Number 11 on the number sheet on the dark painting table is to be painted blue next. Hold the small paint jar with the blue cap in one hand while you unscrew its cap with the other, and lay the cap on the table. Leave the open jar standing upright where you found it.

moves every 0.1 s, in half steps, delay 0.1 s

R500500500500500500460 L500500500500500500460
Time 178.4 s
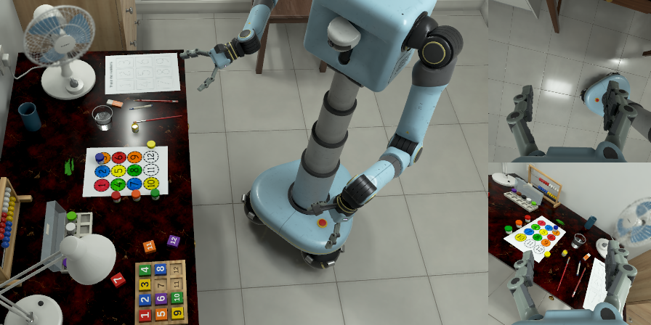C556 R479862586413537467453459578104e554836680 L584882450468595495473496596104e651856509

R487506499492506498460 L491496488493504503460
R464514497480516490460 L477492468481512508460
R440522495469526486468 L463486445471518510466
R427526494463534485500 L451478429461524511500
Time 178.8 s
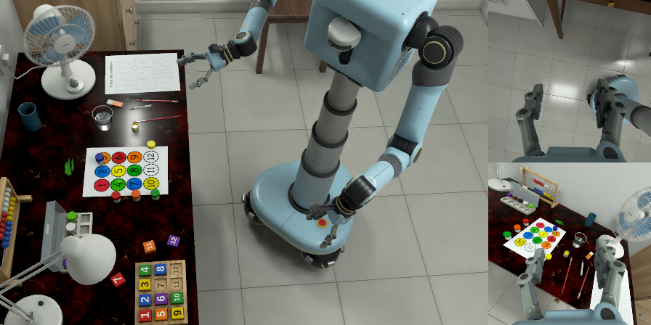C556 R471865585412538472460474588064e550839676 L580881443463592486481507598067e649855508

R423524492458538484500 L448470420453528512500
R423520492456538483500 L449464418449528511500
R426516491455538485500 L454460421447526508500
R429512490455538485500 L455454424446524505500
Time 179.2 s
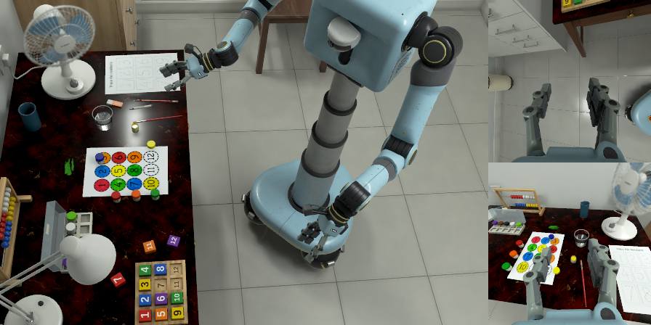C556 R454870583410542484486508599060e542846663 L569874425452580464500541591060e644853504

R432510490454536484500 L458450426445524502500
R433506488454536487500 L462448431444522499500
R437502485454538487500 L466444436444520497500
R438500484454538487500 L467442438443518494500
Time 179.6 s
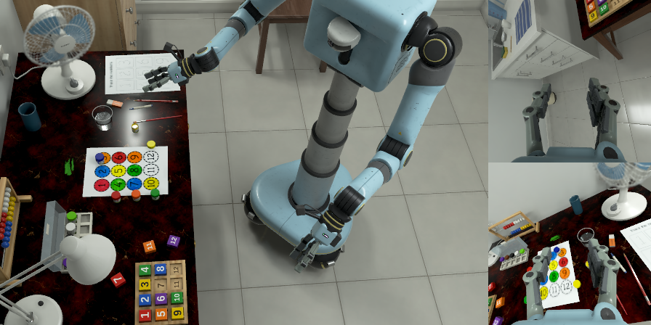C556 R439871580412548493516541590060e533849651 L560863410445562444515573567060e639850501

R440498483454538487500 L468438444441518493500
R443496482454536487500 L470438449442516491500
R447492480453536488500 L472434453443514489500
R450490479453538488500 L473432459444512488500
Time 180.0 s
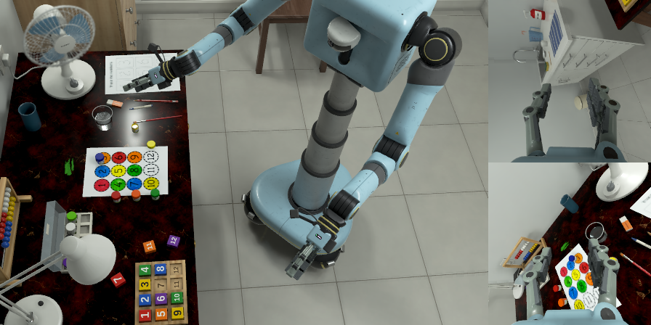C556 R426871576416555499543566562060e524849638 L553850398441540430528592529060e635847499

R452486476454538487500 L476430462443508487500
R454484472456536488500 L477430468441506486500
R458482473456536488500 L479428473442506484500
R461478472454538487500 L480428479445504483500
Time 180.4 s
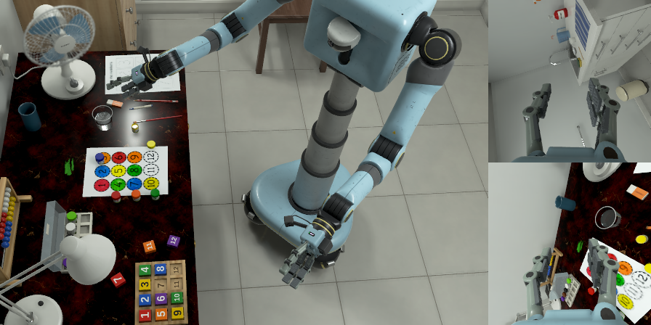C556 R416868570422563502562575522060e515845625 L548835390439515422540591487060e630844496

R463474469455538485500 L481428484445502483500
R466474468455536485500 L481430489443500482500
R468470467457536486500 L484428492443498482500
R472466465457538486500 L485428498445496483500
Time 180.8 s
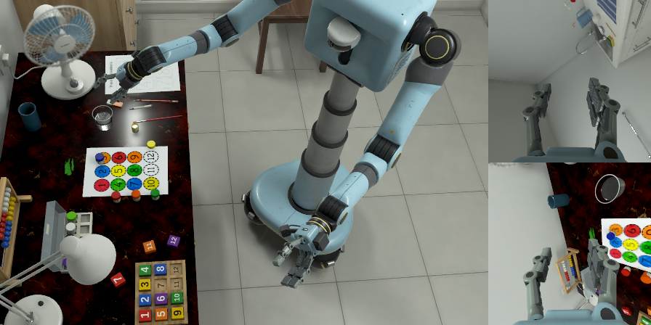C556 R408863563431572500570568478060e507839614 L544820387439490421551571452060e626841494

R476462462456538483500 L485428502445494483500
R479460462457536482500 L483432509445494483500
R481456458457536482500 L485432514445492486500
R483452458457538482500 L485434517445490486500
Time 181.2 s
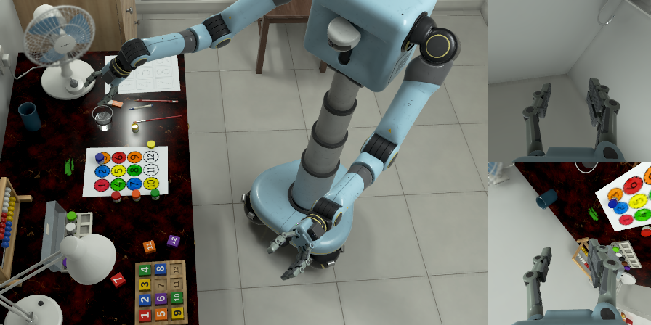C556 R403855554440580494565544439060e499829603 L540804389440466427562538431060e623837492

R486448457458538480500 L488434521445486486500
R492444455459536478500 L487436525445486486500
R495444457461534479500 L489440531449486488500
R496448463467530481500 L490446532452486490500
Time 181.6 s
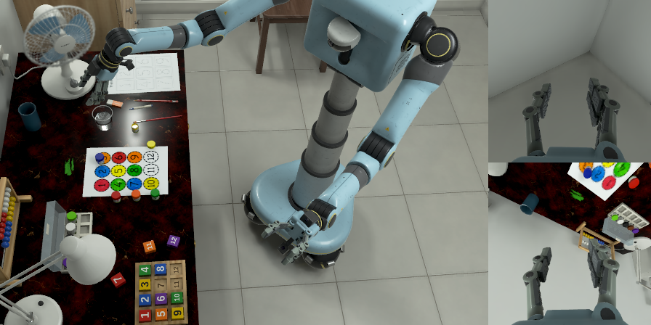C556 R401843545451585484549512413060e494817594 L537791394442445439572502430060e619833490

R499464474478520487500 L493462524466490494500
R502482489490508494500 L497484510487496499500
L501496503497500501500
hold
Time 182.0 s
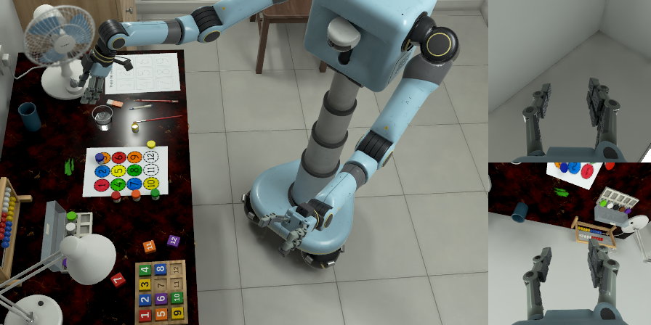C556 R400838541455587480540500409060e492812592 L536786397443438446575489434060e617832489

hold
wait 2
R500504500 L502504501
R500512500e500514500 L502512501e500512500
R502522501e500526500 L500522500e498524499
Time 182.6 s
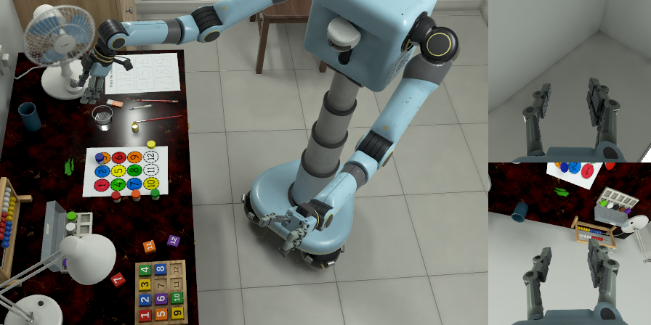C556 R400839541454587480541500409060e492813592 L536787397443438446574489434060e618833489

R502530501e499534502 L500530500e498532499
R500534500e500536500 L500534500e500536500
R500542500e500542500 L502542501e500540500
R502548501e502546501 L502550501e500544500
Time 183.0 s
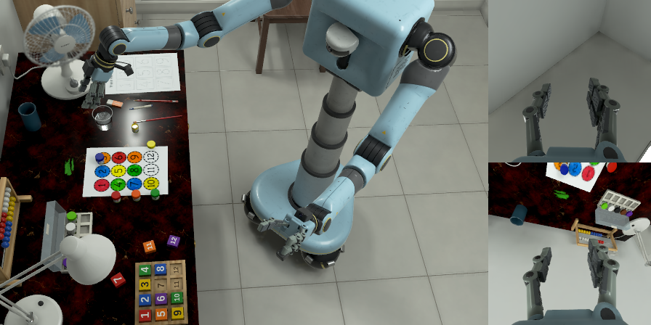C556 R400847541454587480541500409060e492821592 L536794397443438446574489434060e617841489

R502548501e499546502 L500548500e500544500
R500544500e499544502 L500544500e500544500
R500540500e498542499 L502538501e500542500
R502538501e499542502 L502538501e500542500
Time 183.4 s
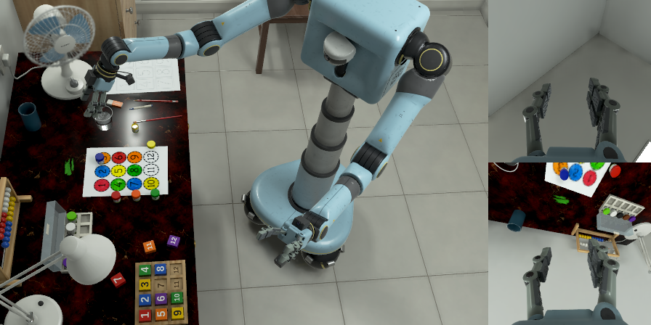C556 R400857541455587480541500409060e492831592 L536805397443438446574489434060e618850489

R502536501e497542501 L502536501e500542500
R502540501e497542501 L500538500e500544500
R500542500e497544501 L500542500e500544500
R500540500e497544501 L502540501e500544500
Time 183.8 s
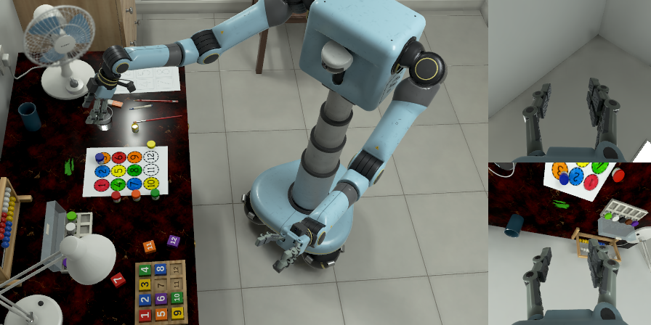C556 R400866541454587480541500409060e492840592 L536814397443438446574489434060e617860489

R502540501e497544501 L502540501e500544500
R501540503e497544501 L502540501e500544500
R501540503e497542501 L500540500e500544500
R500536500e498542499 L500538500e500544500
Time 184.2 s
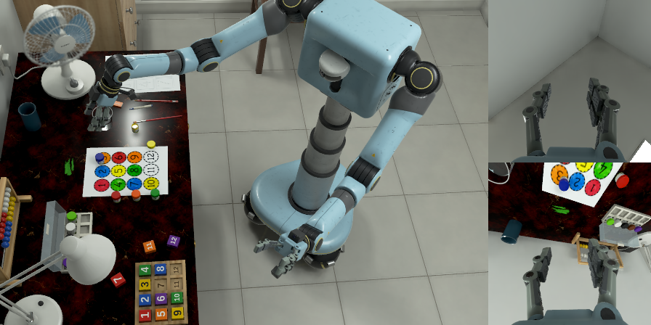C556 R400875541455587480541500409060e491850593 L536823397443438446574489434060e617870489

R500540500e498544499 L502540501e500546500
R502540501e497544501 L502540501e500546500
R502540501e497544501 L500540500e500544500
R499538502e497542501 L500536500500500500500e500544500
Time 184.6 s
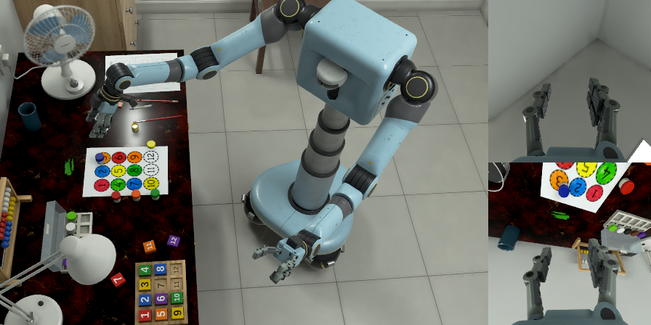C556 R400884541455587480541500409060e491860593 L536832397443438446574489434060e617879489

R499540502e497544501 L502540501e500546500
R502540501e497544501 L502540501e500546500
R502536501e497544501 L502538501e500544500
R502534501e496542500 L502534501e498544499
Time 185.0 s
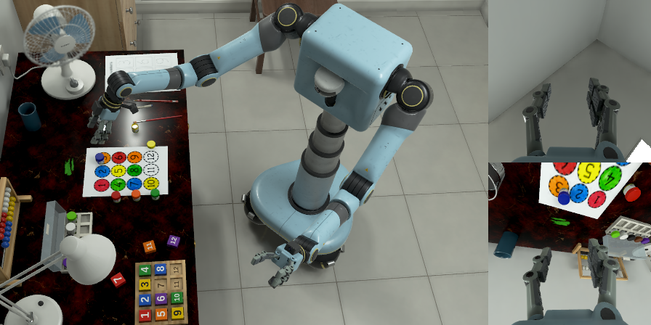C556 R400893541454587480541500409060e490870593 L536841397443439446574489434060e617889489

R502538501e496544500 L500538500e498546499
R501540498e496546500 L500540500e498548499
R500542500e496546500 L502542501e500550500
R500540500e496546500 L502538501e500548500
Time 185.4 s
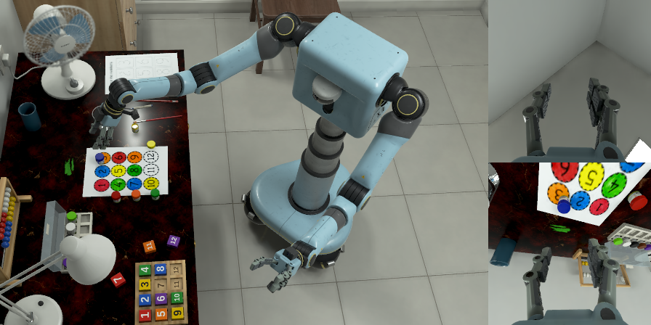C556 R400902541454587480541500409060e490880593 L536849396443439446574489434060e617900489

R502538501e496546500 L502536501e498548499
R502532501e495544501 L502532501e498546499
R502526501e493540500 L502526501e499544497
R500516500e494528499 L502518501e498532499
